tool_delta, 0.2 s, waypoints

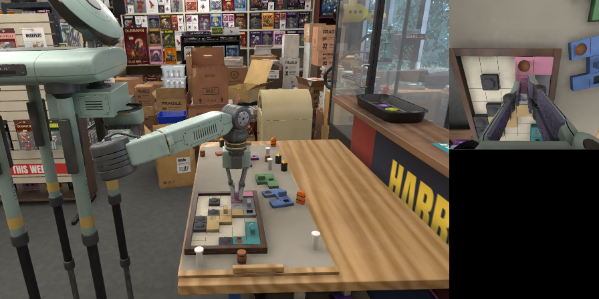R 28 494 969, 0 100 0, 100 0 0, 11. Base. Camera 550, -1 34 94, 100 2 0

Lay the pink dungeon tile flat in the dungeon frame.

R500500504500500500489 B500500500
